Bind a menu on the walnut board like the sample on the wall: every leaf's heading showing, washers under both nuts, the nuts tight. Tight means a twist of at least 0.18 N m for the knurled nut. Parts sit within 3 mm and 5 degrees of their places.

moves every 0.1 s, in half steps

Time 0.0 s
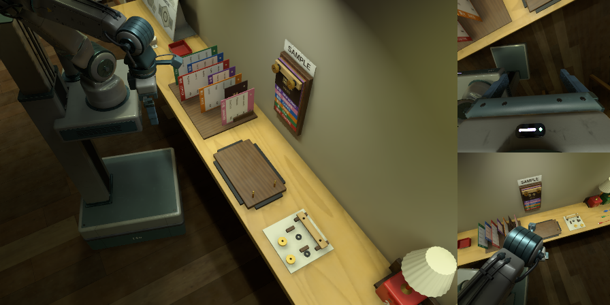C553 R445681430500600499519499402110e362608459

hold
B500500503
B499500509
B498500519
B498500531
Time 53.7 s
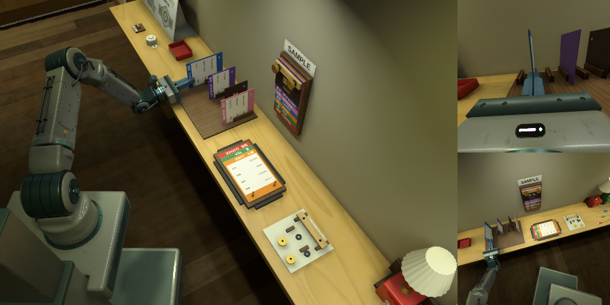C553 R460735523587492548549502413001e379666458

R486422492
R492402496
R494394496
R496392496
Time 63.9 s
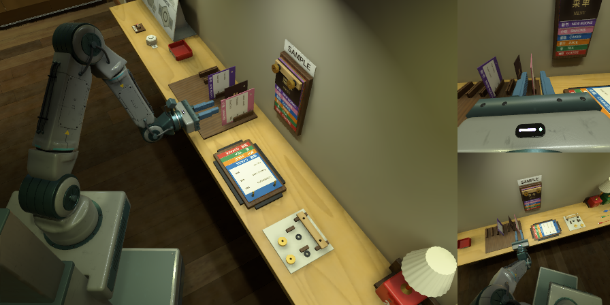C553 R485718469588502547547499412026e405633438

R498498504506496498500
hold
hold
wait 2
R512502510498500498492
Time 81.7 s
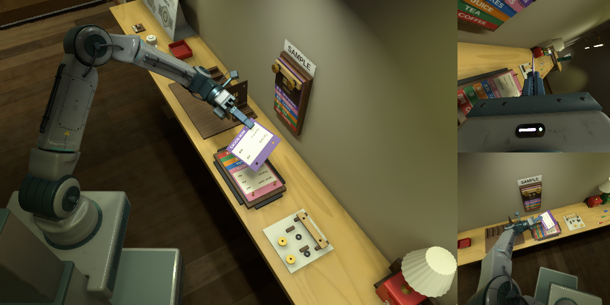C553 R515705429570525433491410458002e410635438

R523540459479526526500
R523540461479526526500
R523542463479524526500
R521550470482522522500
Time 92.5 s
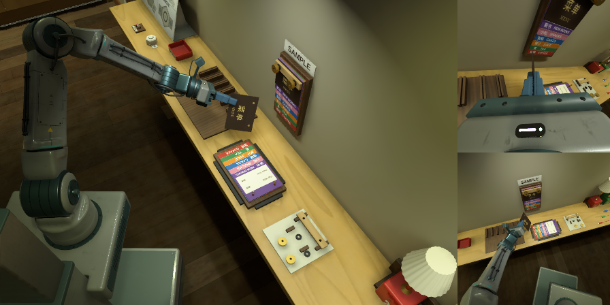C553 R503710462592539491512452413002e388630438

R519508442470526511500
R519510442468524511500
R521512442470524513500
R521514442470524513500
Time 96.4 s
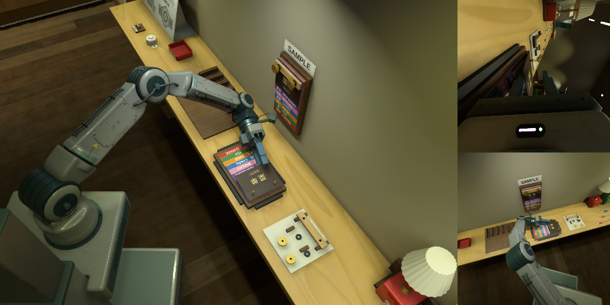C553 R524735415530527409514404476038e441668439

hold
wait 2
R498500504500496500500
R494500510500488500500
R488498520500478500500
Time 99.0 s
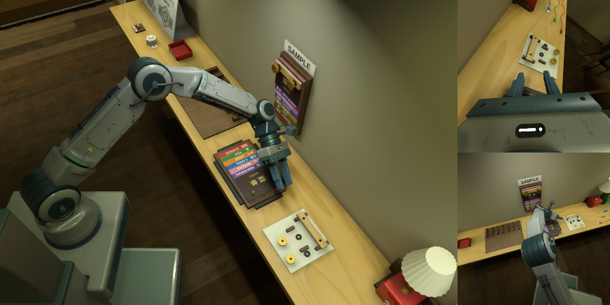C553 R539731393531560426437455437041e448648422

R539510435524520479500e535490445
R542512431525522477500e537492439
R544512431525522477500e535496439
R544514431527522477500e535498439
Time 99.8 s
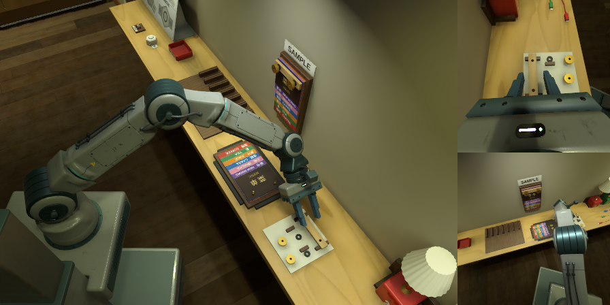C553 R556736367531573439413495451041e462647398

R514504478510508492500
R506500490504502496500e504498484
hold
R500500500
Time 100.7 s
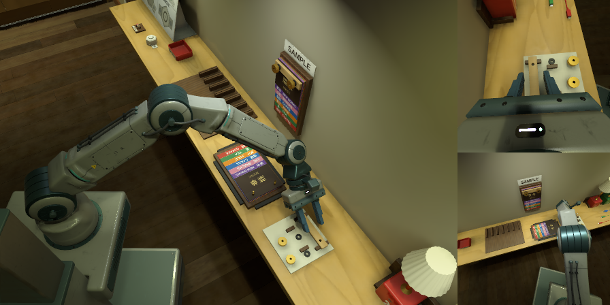C553 R557739365531574441412499452041e464648395

R504534496
R502528498
R500518498
hold
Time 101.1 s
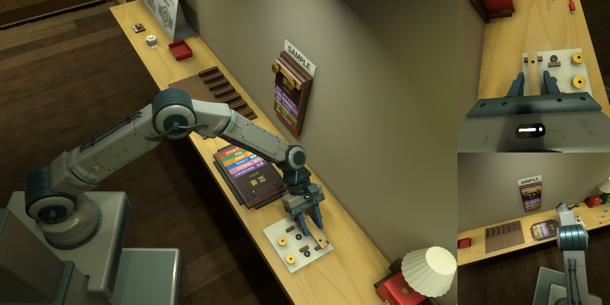C553 R558744364532574441412499452041e466652395

hold
R500500500
R500500500502500500460
hold
hold
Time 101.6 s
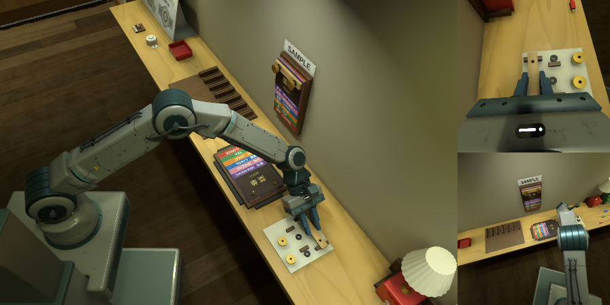C553 R558744364531575441412499452021e466651395

hold
hold
hold
R500484500
R498470502500498500500
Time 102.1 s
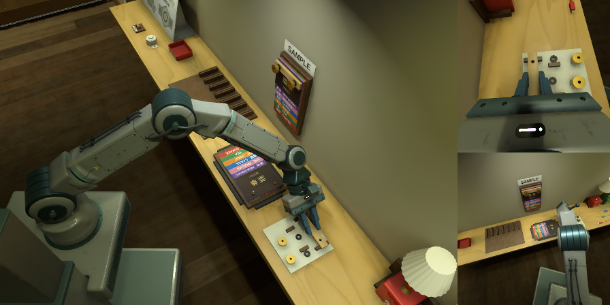C553 R558742364532575441412499452021e465651395

R492464510502488502500
R484468518504478504500
R477474525504470506500
R473480529506464508500
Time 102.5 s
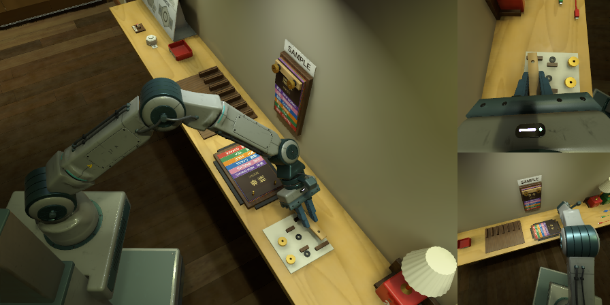C553 R554737368538577449421498438021e461642393

R471484531506462508500
R471482529508462508500
R473482529506462508500e466452479
R473482529506462506500
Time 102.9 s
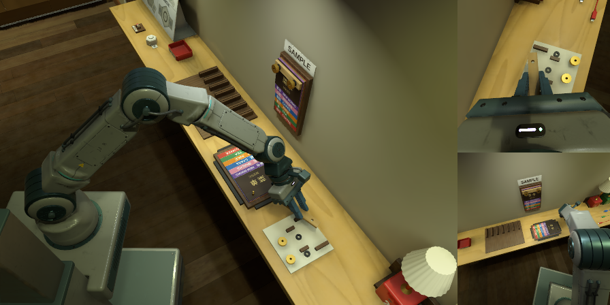C553 R549733374546581464441497419021e454631389

R473486531506462506500
R473488531506462504500
R475490529504462504500
R473492531504462502500
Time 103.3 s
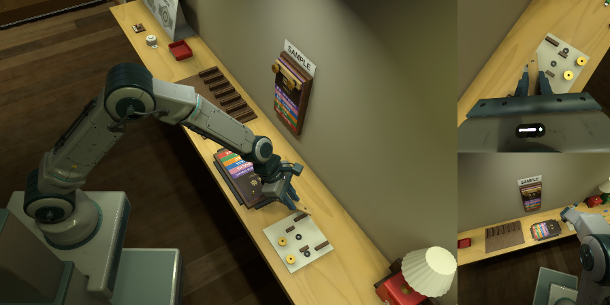C553 R543731380551583479464499407021e448624383

R473494531504462500500
R471496529504462498500
R471498529502462496500
R471502529500462496500
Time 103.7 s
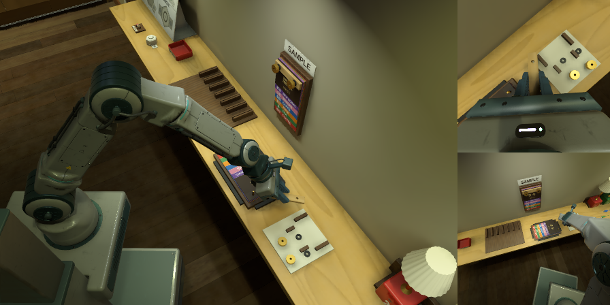C553 R538730386556583495490501400021e444619379

R473504529500462494500
R473506529500462494500
R471506531502462492500
R471508531502462490500e487498536
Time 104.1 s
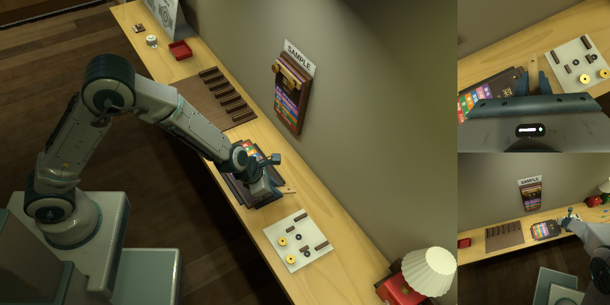C553 R532731392559580512517502401021e441617381

R473508531502462490500
R475508527500464490500
R475506525500466492500
R477508523500470492500
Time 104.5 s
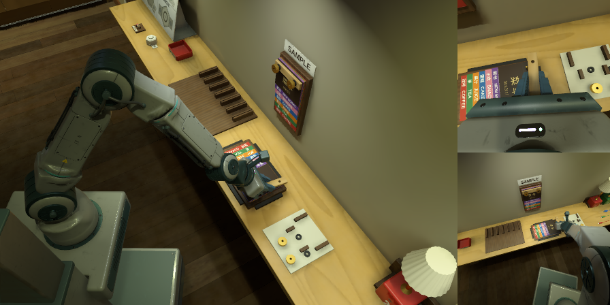C553 R527733398559576527541500409021e439617386

R486504516500480494500
R492504510500488496500
R496500506500494498500
hold
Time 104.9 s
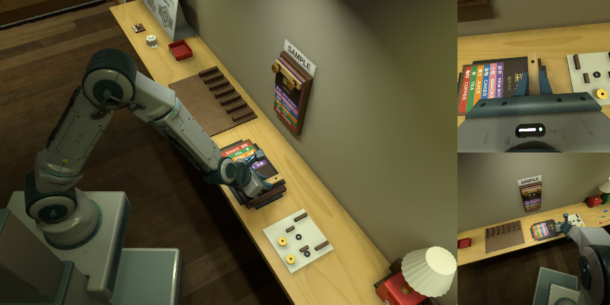C553 R525733400559575532548499412021e440618386

hold
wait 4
R500502502
R502506502500500502500
R502510502
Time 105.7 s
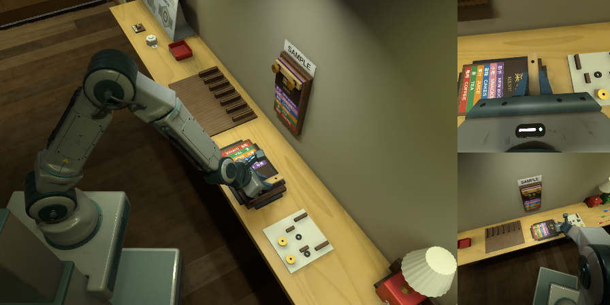C553 R525734400558575532548500412021e440618387

R502512502
R500514502
R500514502
R500518500
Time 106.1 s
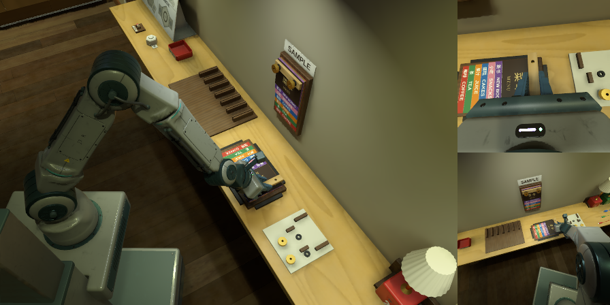C553 R525736400558575532548500412021e442619388

R502524500
R502520500
R500518500
hold
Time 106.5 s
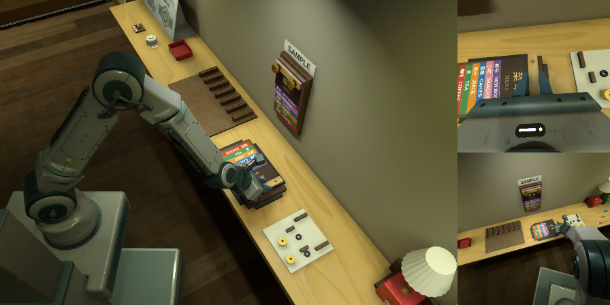C553 R525738400559574532548500412021e443621389

hold
R500512500500500504500
R500506500
R500500500
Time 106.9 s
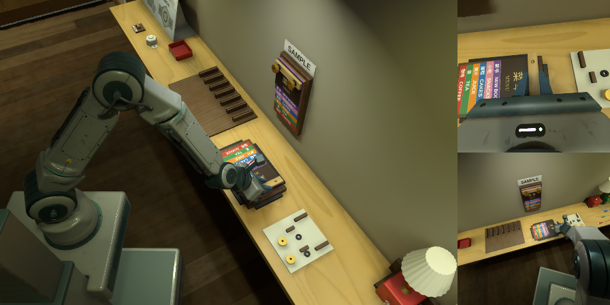C553 R525738400558574533548501412021e443621389

R500494500
hold
R500494500
hold
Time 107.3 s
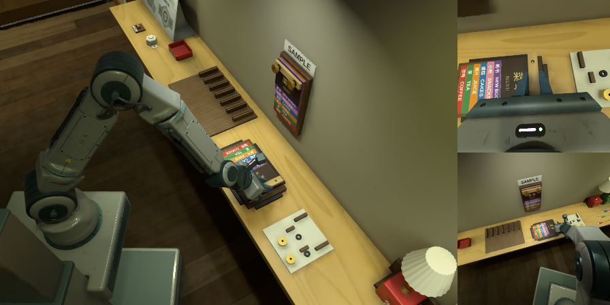C553 R525737400558575532548501412021e442620388

hold
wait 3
R500502500500500498500
R498502500500500496500
R498508500
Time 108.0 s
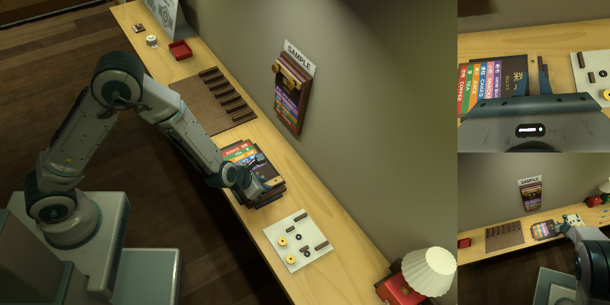C553 R525738401558574532548500412021e442621389

R500512500
R500516500
R500514500e510508500
hold
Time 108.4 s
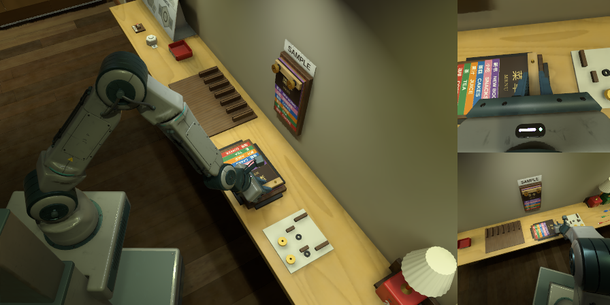C553 R525740401559574532548500412021e444622390

hold
hold
R500500500500500500513
hold
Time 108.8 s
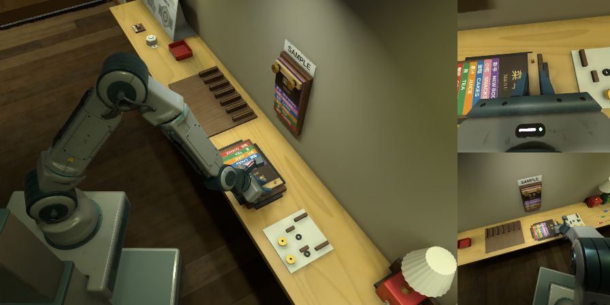C553 R525741400559574532548500412034e444622390

hold
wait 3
R500486500
R502474498500502500496
R508470482500510500500
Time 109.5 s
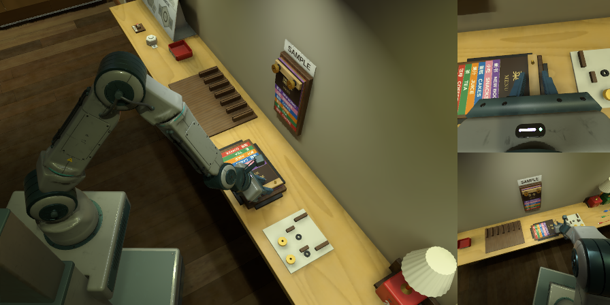C553 R525738400559574532548500412031e443621389

R519478464500520500500
R529492447500530500500
R535502437500536500500
R538508433500538500500e516516508
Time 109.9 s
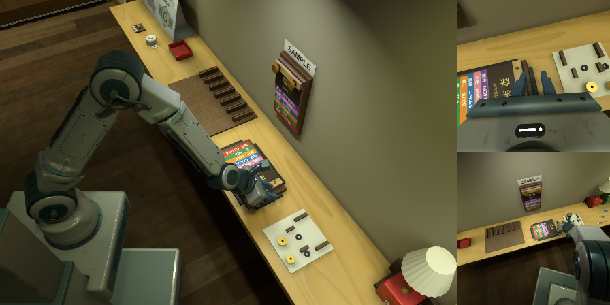C553 R531736391564574521531500405030e443621389

R540508431500540500500e518518508
R538506429500542500500e520520510
R536508431500542502500e522524516
R536508433500540502500e521528524
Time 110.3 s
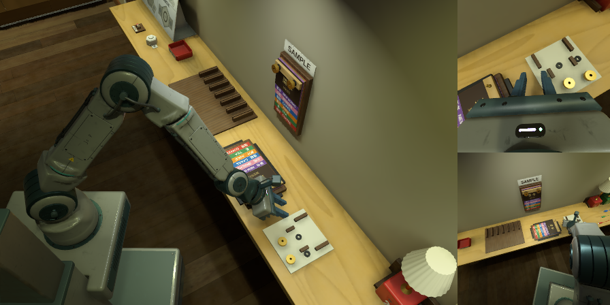C553 R538738377566575502503500400030e447625391

R538508433498538500500e523534529
R533506439498536500500e521532522
R529506449500530500500e520528514
R519504462500522500500e516520508
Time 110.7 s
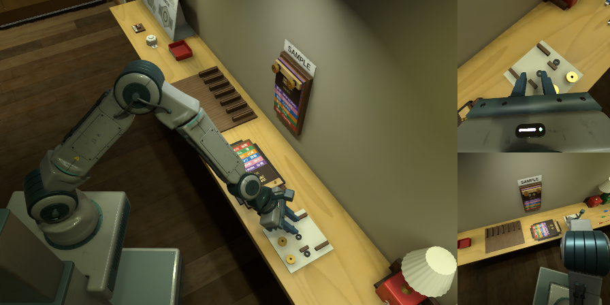C553 R545739365565575486479500402030e451631394

R513502476500514500500e510512506
R506500490
hold
hold
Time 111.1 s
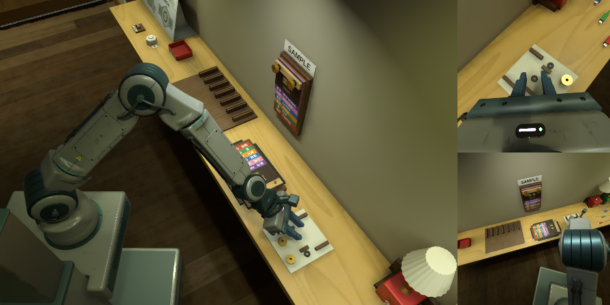C553 R547740362563575482472500404030e452632395

hold
hold
R504510498
R508520498500502500500
R510530496
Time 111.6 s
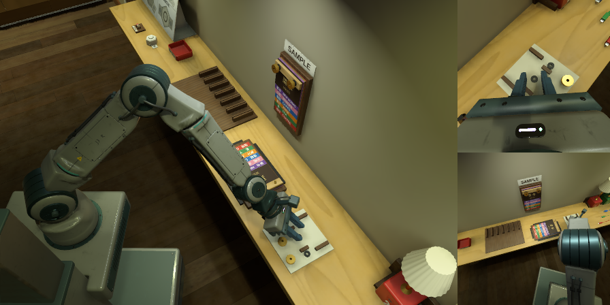C553 R548741361563575481472500404030e454634396

R508530498
R504526498
R504516500500500500500
R500508500
